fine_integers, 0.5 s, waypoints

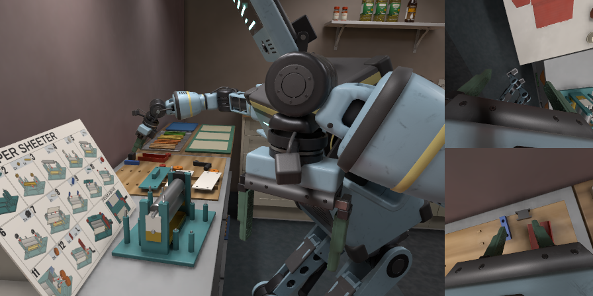R 541 -652 75, 44 -17 -88, -37 -93 0, 54. L 329 418 240, 0 0 -100, 70 -71 0, 110. Base. Camera 506 747 471, -24 -93 -27, -97 24 3
54113,-65175,7547,29104,-5560,7330,5359,32875,41799,23969,-29006,-11948,23,11000,0,0,0

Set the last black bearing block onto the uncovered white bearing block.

54722,-67118,7074,29017,-5550,7614,5359,32888,41827,23953,-29003,-11947,28,11000,5,11,1
